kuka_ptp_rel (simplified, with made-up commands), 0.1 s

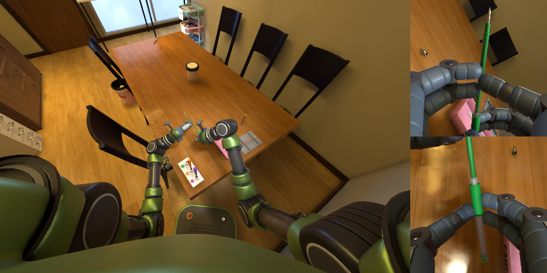R joints -25 9 115 39 -98 70, 526 66 100, 57 29 -77, 66 -73 21, 5, tips 0 -12 145, 12 10 147, -12 10 146. L joints 11 -8 103 115 -70 47, 574 125 143, 82 -56 -11, -25 -53 81, 0, tips 0 8 129, 12 -6 131, -12 -6 131. Torso joints 519. Base. Camera 102 7 741, 54 5 -84, 9 -100 0

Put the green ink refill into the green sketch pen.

R: GRIP(0.0)
L: PTP_REL {A1 -0.43, A2 -0.34, A3 -0.07, A4 0.17, A5 0.21, A6 -0.58}
